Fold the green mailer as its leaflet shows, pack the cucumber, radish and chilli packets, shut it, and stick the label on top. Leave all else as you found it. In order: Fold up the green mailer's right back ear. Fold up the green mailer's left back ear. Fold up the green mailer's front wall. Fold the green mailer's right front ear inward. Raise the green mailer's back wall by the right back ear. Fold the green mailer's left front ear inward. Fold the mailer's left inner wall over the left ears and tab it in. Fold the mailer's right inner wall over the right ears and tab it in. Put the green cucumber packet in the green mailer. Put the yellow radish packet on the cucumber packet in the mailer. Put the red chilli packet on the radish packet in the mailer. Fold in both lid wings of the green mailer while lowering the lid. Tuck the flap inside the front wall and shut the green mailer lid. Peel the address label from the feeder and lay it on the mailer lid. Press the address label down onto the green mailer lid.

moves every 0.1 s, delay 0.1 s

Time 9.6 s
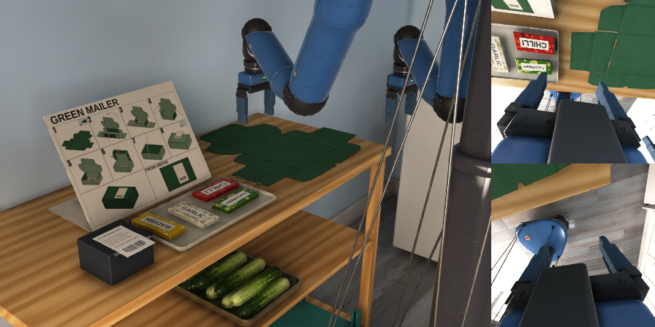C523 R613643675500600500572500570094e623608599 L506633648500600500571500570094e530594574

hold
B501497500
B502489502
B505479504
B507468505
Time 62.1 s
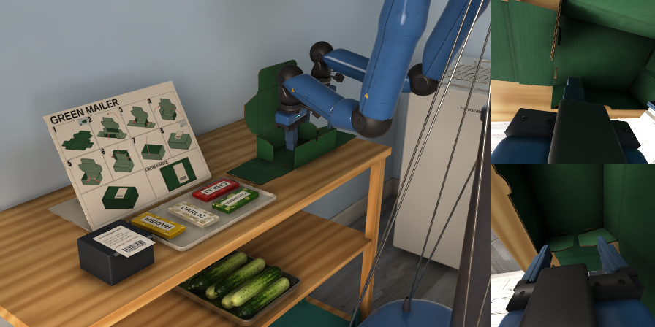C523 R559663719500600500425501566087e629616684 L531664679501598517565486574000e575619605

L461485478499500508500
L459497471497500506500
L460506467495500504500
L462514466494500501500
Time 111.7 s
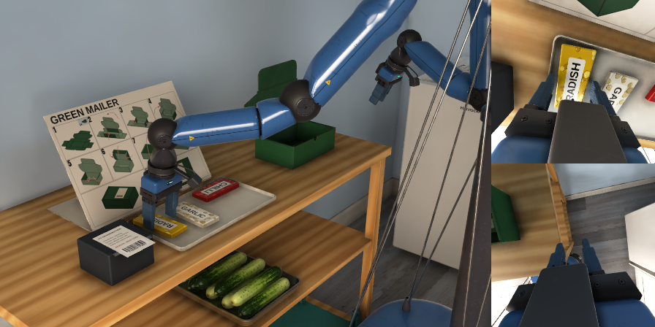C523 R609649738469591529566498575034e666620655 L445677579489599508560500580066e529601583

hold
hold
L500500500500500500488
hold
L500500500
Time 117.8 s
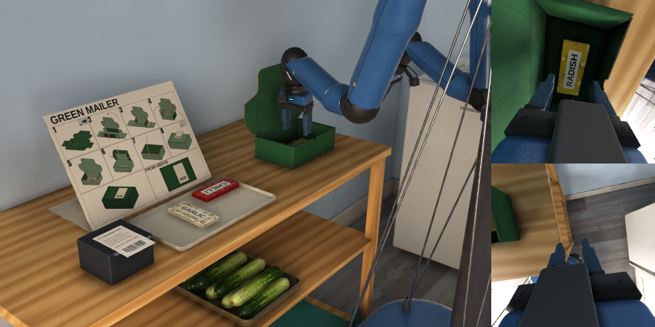C523 R609649738469591529566498575034e666620655 L539658696507599512576503435066e571615619

L468493443502500508500
L466499443500500507500
L463504445498500505500
L459508448496500504500
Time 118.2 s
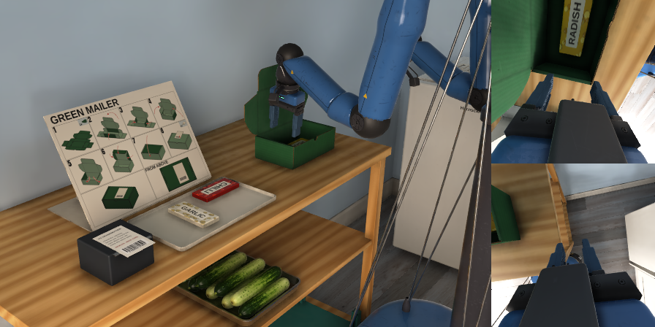C523 R609649738469591529566498575034e666620655 L526653672497599516575513435071e575620603

L455513453495500501500
L452516457494500498500
L450517459494500496500
L449517460494500495500
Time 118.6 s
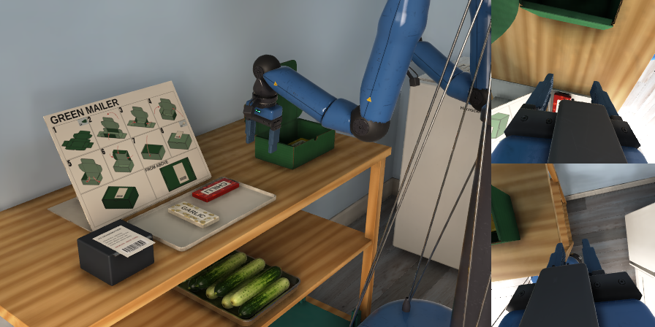C523 R609649738469591529566498575034e666620655 L507658652496599510575510434071e571620600

L449516459495501496500
L451514459496501498500
L462511464496500501500
L474507473497500502500
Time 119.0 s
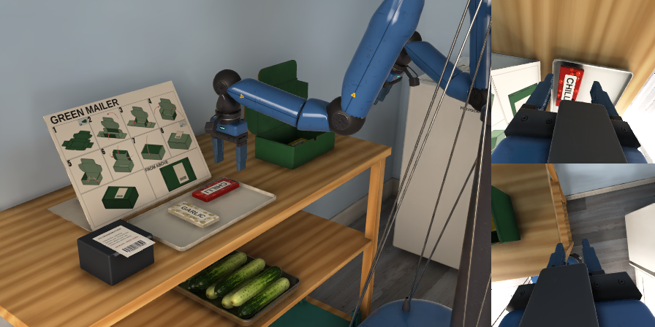C523 R609649738469591529566498575034e666620655 L483665633502600502575500433071e555615602

L486504485498500502500
hold
hold
hold
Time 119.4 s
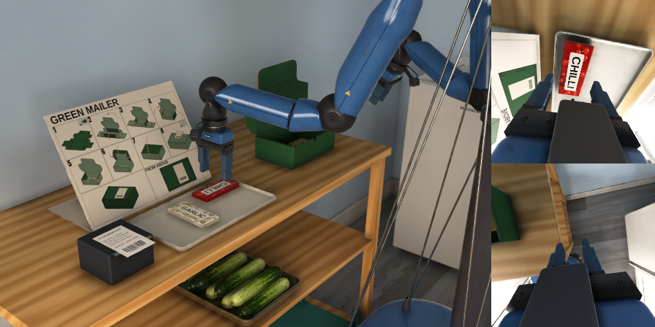C523 R609649738469591529566498575034e666620655 L478667627500600500575500433071e553614601

hold
L500504500500500500494
L501508499
L502512499
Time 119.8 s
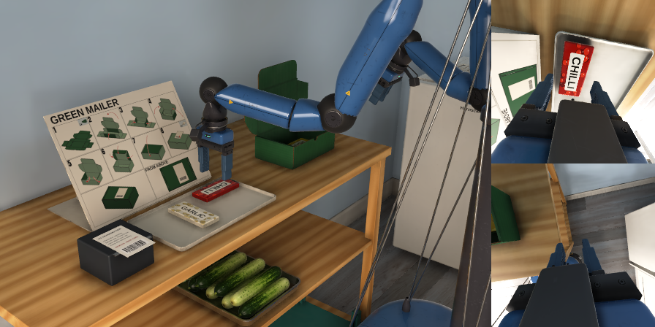C523 R609649738469591529566498575034e666620655 L478667628500600500574500433071e553614601

L502516499
L501518499
L500517499
L500513500
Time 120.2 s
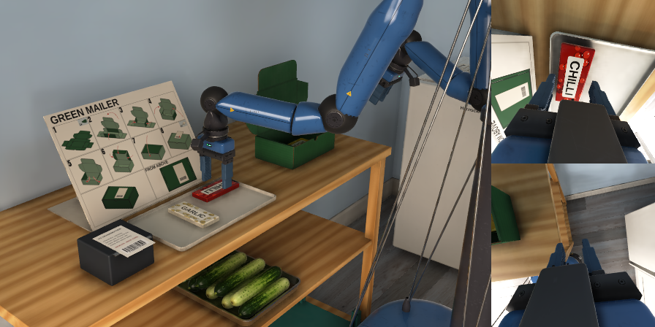C523 R609649738469591529566498575034e666620655 L478674627500600500574500433065e554615601

L500509500
L500505500
hold
hold
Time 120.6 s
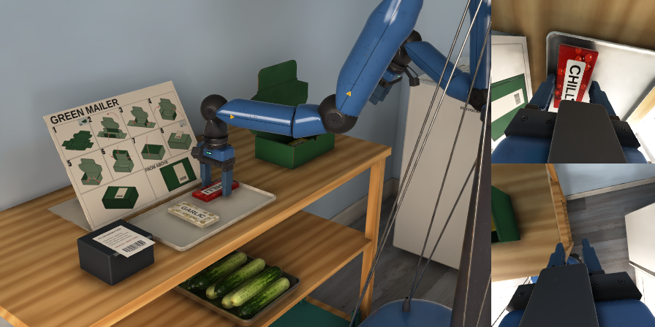C523 R609649738469591529566498575034e666620655 L478679627500600500574500433065e553615601

hold
L501499500500500500490
hold
L500500500
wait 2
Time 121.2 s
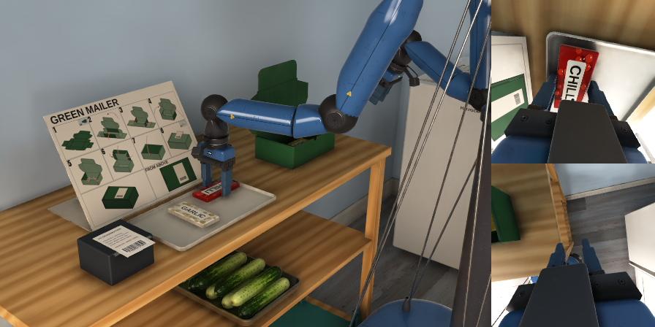C523 R609649738469591529566498575034e666620655 L478679627500600500574500433057e554615601

hold
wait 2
L500487500
L502473503
L510464515501499501500
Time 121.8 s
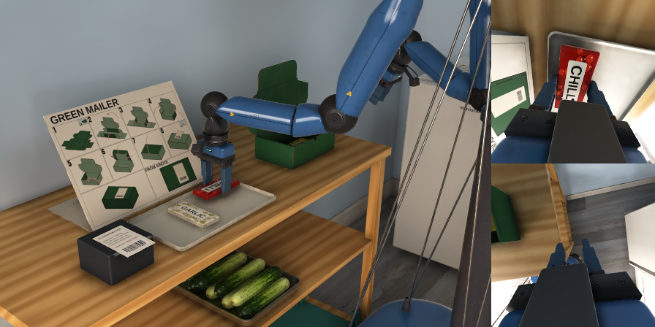C523 R609649738469591529566498575034e666620655 L478675627500600500575500433057e554615601

L521462528503499502500
L530469537504499503500
L536478542504498503500
L540484544504498502500
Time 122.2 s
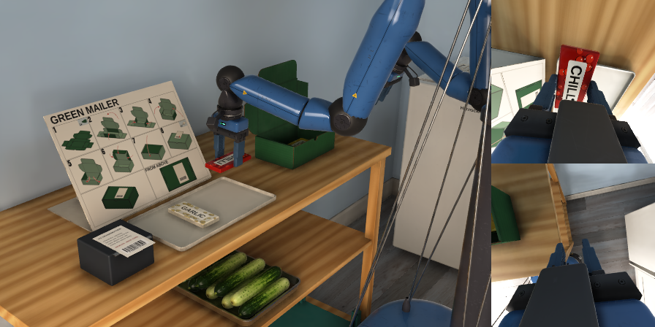C523 R609649738469591529566498575034e666620655 L489660640496600504576506435057e560617602

L541486543505499502500
L542488542504499502500
L543489543504500502500
L542490544
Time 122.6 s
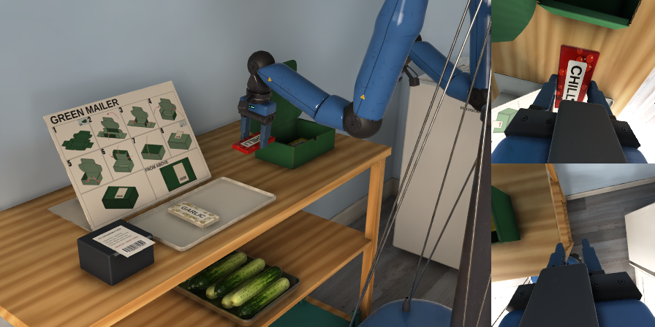C523 R609649738469591529566498575034e666620655 L507654659492599510576512437057e569619603

L541493545
L539497547500501500500
L538501548499501499500
L537506549496501497500
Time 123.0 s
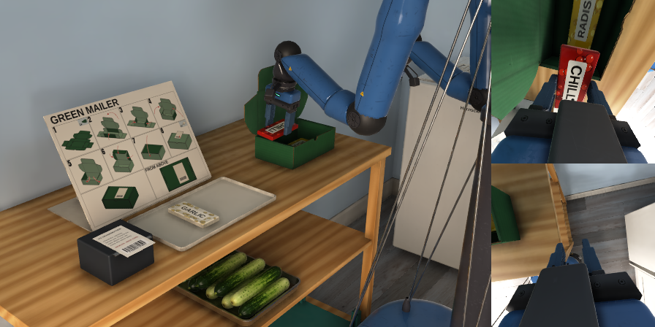C523 R609649738469591529566498575034e666620655 L525652679491599511576514436057e573619608

L535511546494500495500
L528512537494500494500
L520510526494500495500
L511506513
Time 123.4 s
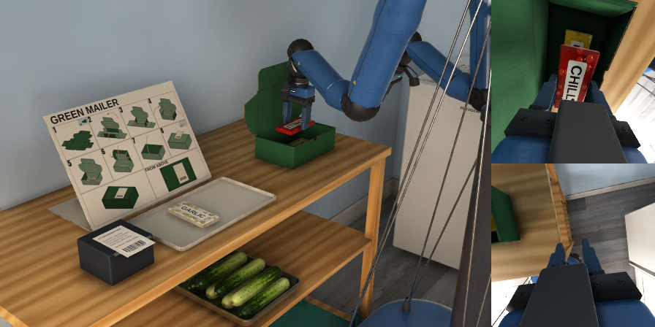C523 R609649738469591529566498575034e666620655 L539657696498600502576503435057e572614622

L503501504499500499500
L500499500500500499500
hold
L500501500
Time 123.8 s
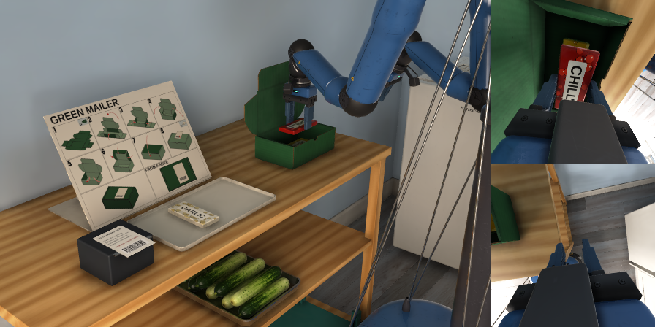C523 R609649738469591529566498575034e666620655 L541657698500600500576500435057e571612626

L500505500
L499509500
L499515500
L499520500
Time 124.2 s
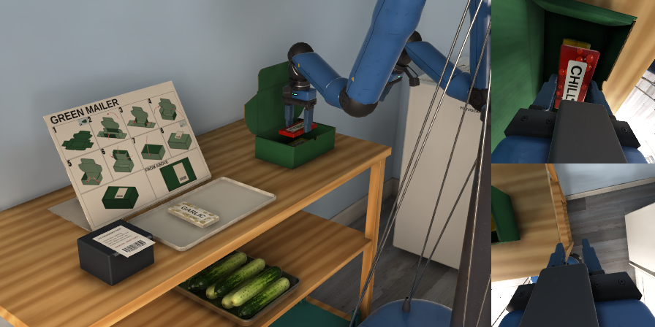C523 R609649738469591529566498575034e666620655 L540661698500600500576500435057e571613626

L499522500
L499520501
L499516501
L500512500501501500509
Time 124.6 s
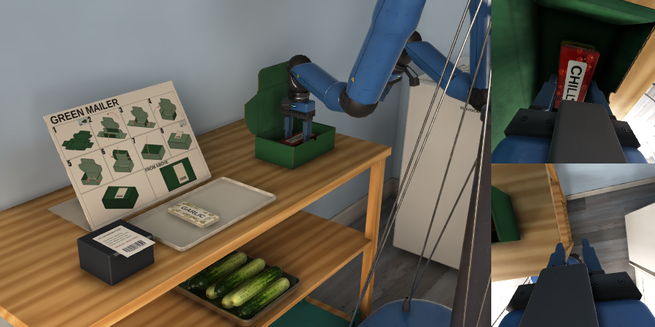C523 R609649738469591529566498575034e666620655 L540670699500600499576500435057e571613625

L500506500
L500502500500500500500
hold
hold
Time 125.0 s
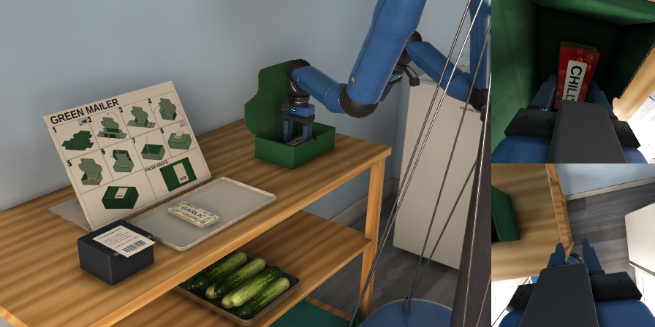C523 R609649738469591529566498575034e666620655 L540673699500600500576500435067e571613625

L500499500
hold
hold
hold
R490498502501491501500 L500488499
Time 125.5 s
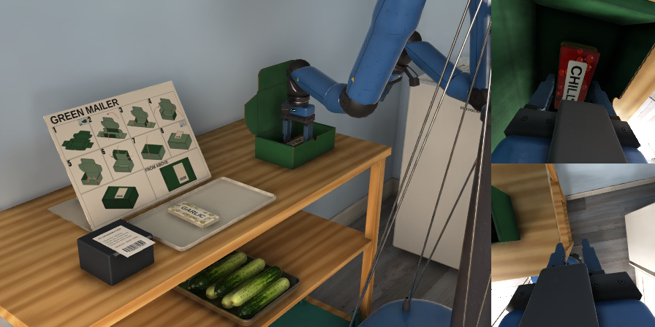C523 R609649738469591529566498575034e666620655 L540673699500600500576500435066e571613625

R477495505501481501500 L500475498
R464493507501471502500 L498463493502499500500
R454491508501462504506 L495458485505499500500
R451490509502459505500 L486467472510498499500
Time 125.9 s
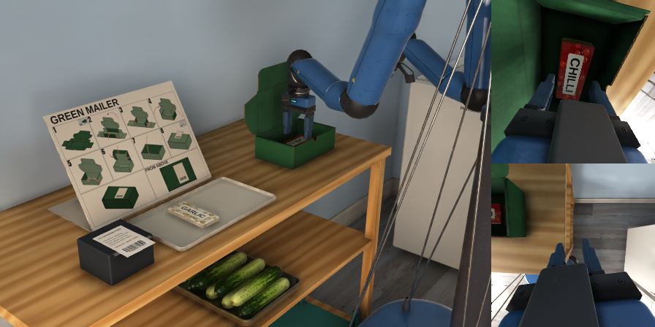C523 R600648740461590521544498590034e662621663 L540662697500600501576501435066e571614624

R452489508503459506500 L477480462514497499473
R453489507503459507500 L472486457516497499500
R453489507503459507500 L471487456517496500500
R454488508503459507500 L468486460517496498500
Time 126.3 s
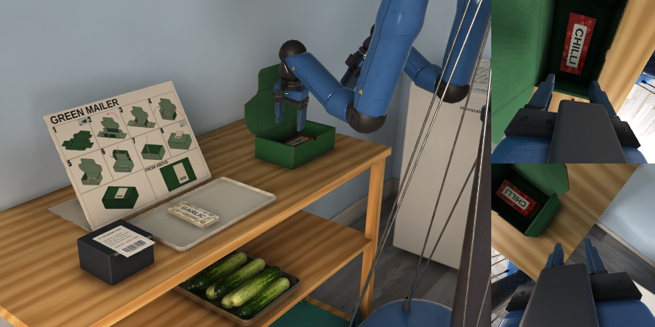C523 R578643744448585494482496598040e649620683 L531651683501598521578512439066e573619608

R457488508503460507500 L463485467516496496500
R465490506502468506500 L457486477513498494500
R475493504501477504500 L452487487511502491500
R487496502501488502500 L452487501510507489500
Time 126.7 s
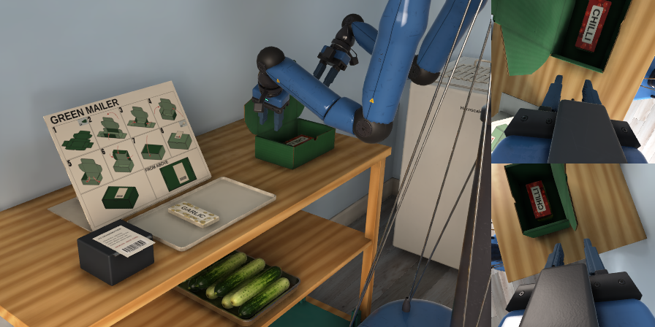C523 R560638747451581467432488572040e633612703 L514645668505590544582521447039e573620599

L456485513508510489500
L469486519505511492500
R501500500 L483489519503509495500
L494494512501505497500
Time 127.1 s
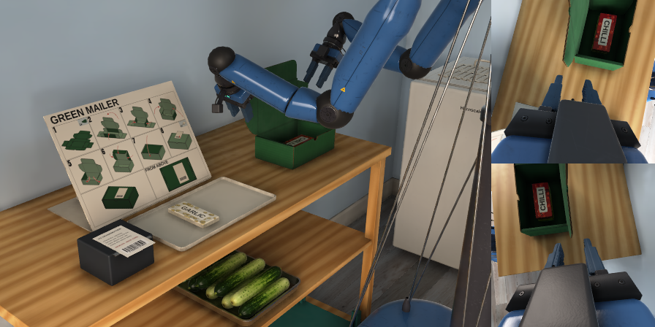C523 R556637747453580463425486564040e630610707 L496639672526581552578515439039e550612607

hold
hold
hold
R497503496497500497492 L503503504497500498492
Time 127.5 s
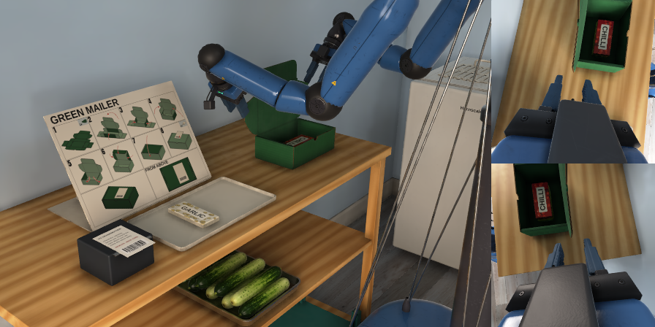C523 R556638747453580463425486565040e630610707 L494638675530580552575514435039e546610610

R493507492494500494500 L507507509495500494500
R488511488494500492500 L511511515494500492500
R485513484494500492500 L514513518493500493500
R487511485 L513511515495500495500
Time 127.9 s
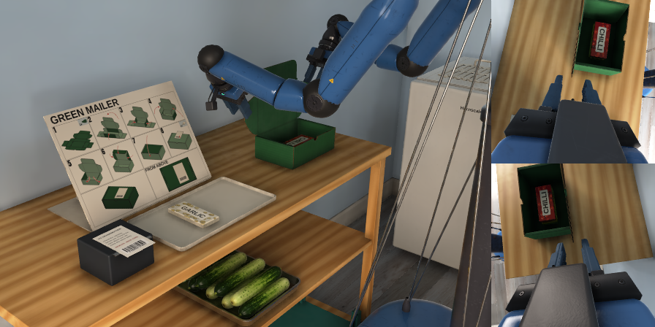C523 R553640744459581458424496565032e627608708 L497640679536581547576504435033e544608613

R491507488499500499468 L510507511499500498468
R497505493 L506504505
R500503498 L502503501
hold
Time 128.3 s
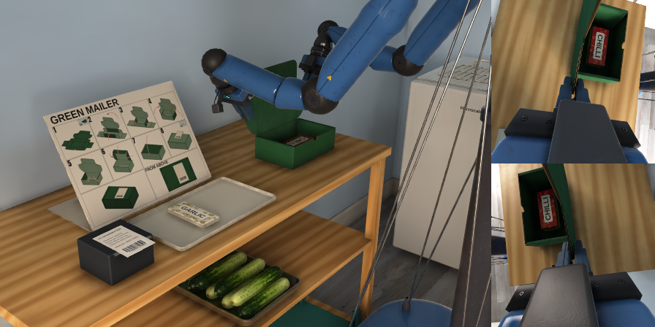C523 R549644739463581455424502565007e624607707 L501644684540581543576498435007e545607616

hold
hold
R502502499500506501500 L502502498500494501500
R504502496501513501500 L505502496501487502500
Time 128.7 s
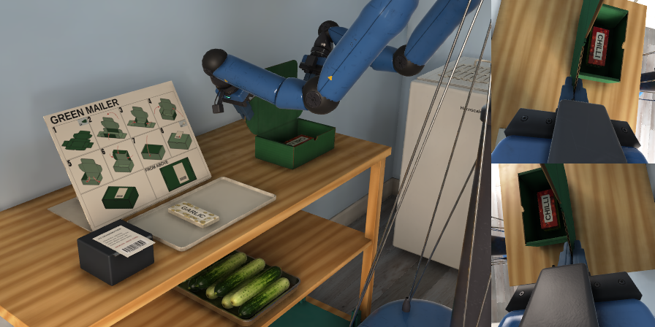C523 R549644739463581455424501565006e624607707 L501644684540581544576498435006e545607616

R507503492502522502500 L510502493502477503500
R509504489502531504500 L514503492503469503500
R509504485502536504500 L516503494503464502500
R507504483502538504500 L517503496503462502500
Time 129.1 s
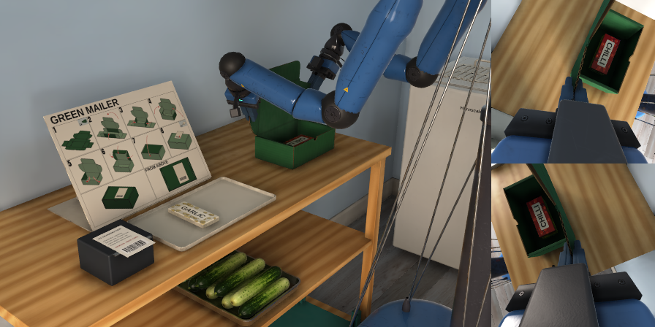C523 R552645736448580471449497586006e635615695 L505645682520580556593503462006e559616607

R503504483500539504500 L517503499504462501500
R501504484499539504500 L516503502504462500500
R499504484499537504500 L516503504505462500500
R498505484499536505500 L515504505506463500500
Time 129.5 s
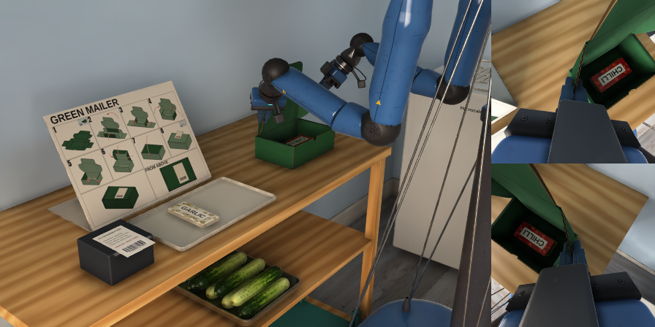C523 R554645729436577508506494600006e651621676 L512645680483577562598505520006e580621594

R496505485499536506500 L513504506506465500500
R495505486499534507500 L512504507506466500500
R496506488500528509500 L511504506508471502500
R498507490503522511500 L509506504510478505500
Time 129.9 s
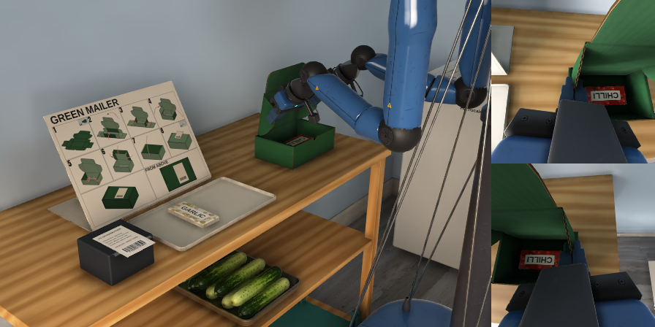C523 R553646723443571541557498582006e659621670 L518646682451571550573502568006e588621586

R502510491507513514500 L508509500513487510500
R506513492511504516500 L508511495514495514500
R508514494513499515500 L507512493513500516500
R507514496513498513500 L506512494511502516500
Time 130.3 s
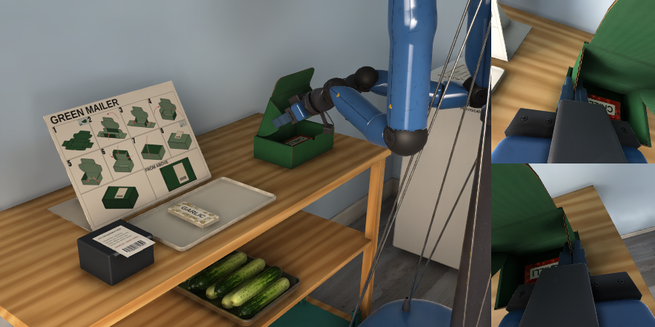C523 R555651719438549561572504569006e671620668 L522651681430550551557496582006e591620575

R506514496513498513500 L505512495510503515500
R505514497512498512500 L504512496510503514500
R505514498511498511500 L503511496509502513500
R503510498509498508500 L503508498507501510500
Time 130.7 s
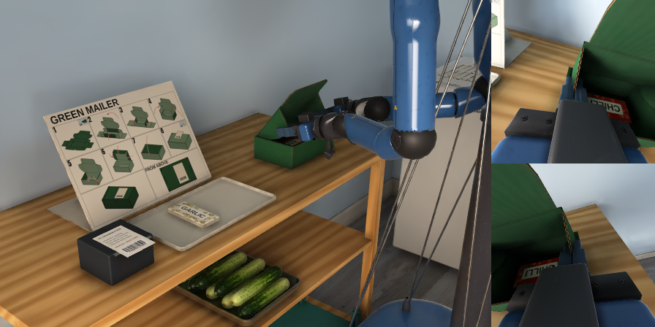C523 R557656717429524566569504572006e675620669 L524656679424524561562496579006e592619570

R501506498504499504500
R500502499 L500499501501500501500
hold
hold
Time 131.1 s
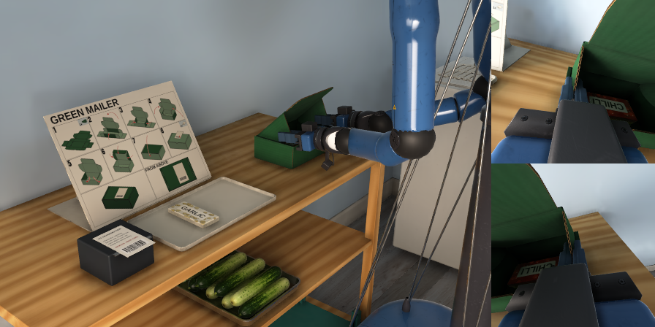C523 R557658717427515567568504573006e674620669 L525658679423516562562496578006e591619571

R501501499500500500519
R502501498
R503501497
R507499495500500499500
R523493485501502495500
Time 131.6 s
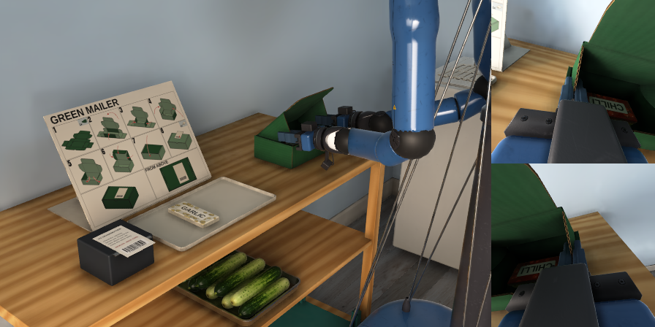C523 R558658716427515567568504573008e675620669 L525658679423516562562496578006e591619571

R539486479502502489500
R539483489503499483500
R531482504504495480500
R527481510504493478500
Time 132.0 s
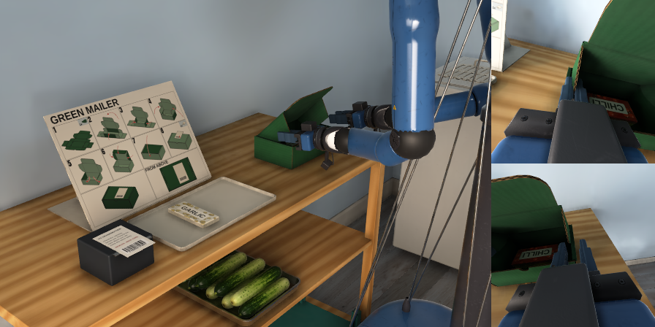C523 R571653710431525568568491573025e689616671 L525658679423516562562496578006e591619571

R521480509505492478500
R513480508506491480500
R507481507506490480500
R505481507505490480540
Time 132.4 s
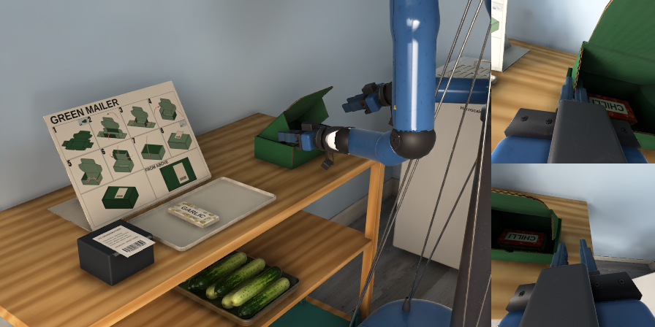C523 R581644714434543562552467579025e698611663 L525657679423516562562496578006e591619571

R499478507506488479540
R491475506508484477540
R486473505509482475540
R480470503509479472530
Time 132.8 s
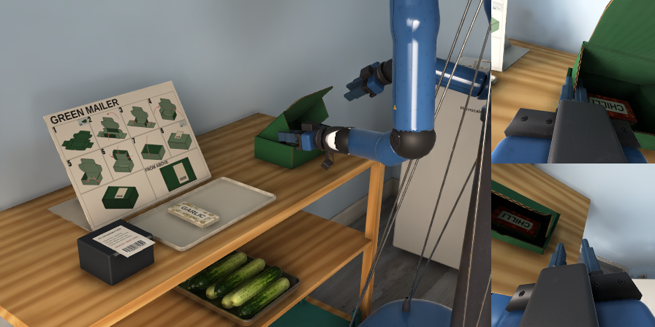C523 R580634717439558554522447582039e690614659 L525657679423516562562496578006e591619571

R473467500510477469500
R463476489509478473500
R453490476507482480500
R448498469505485485500
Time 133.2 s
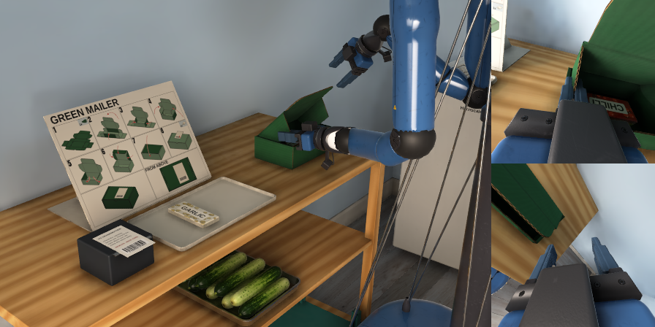C523 R566622714452576545467438571069e654621671 L525657679423516562562496578006e591619571

R447500465503486488500 L502500502
R450504469502489493500
R458507476501492497500
R482507486499497497500
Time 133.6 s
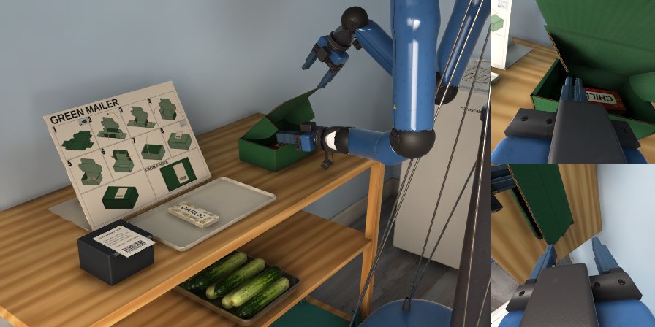C523 R548621703459581541444442559069e637619673 L525658679422516560560495580000e591620572

R499504493498499498500
hold
hold
hold
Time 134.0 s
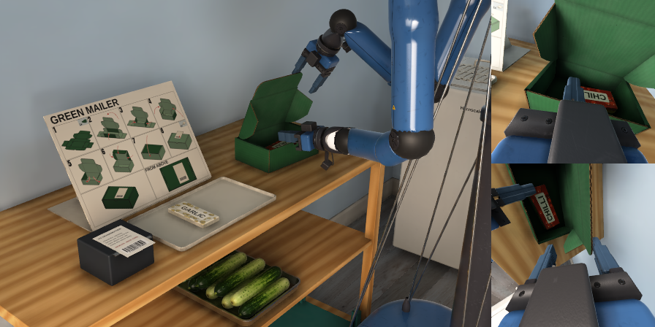C523 R544622699461583539439445557069e633618672 L525658679423516562562496578000e591619571

hold
R501502498499500499500
R503504495497500497500
R507508492495500495500
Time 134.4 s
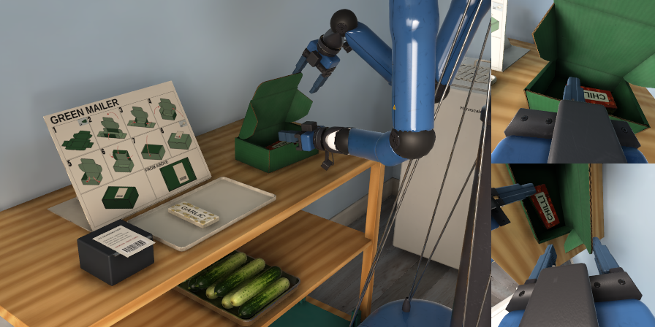C523 R544623699461584538439446558069e633618672 L525658679423516562562496578000e591619571

R510514491494500493500
R511519490495500495500
R510522491497500497500
R507527495495500493500
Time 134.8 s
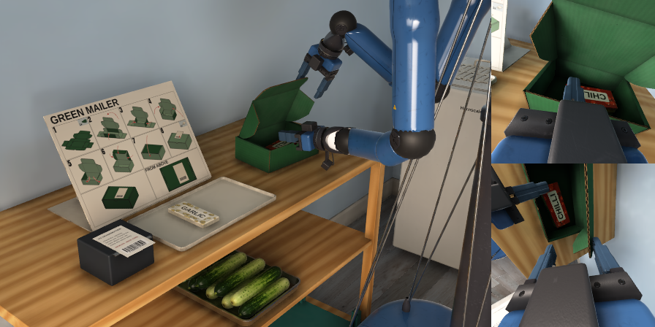C523 R547627695466588532437453562070e634619672 L525658679423516562562496578000e591619571

R503531499491500489500
R499530502489500488500
R496527505489500489500
R495523506490500489500
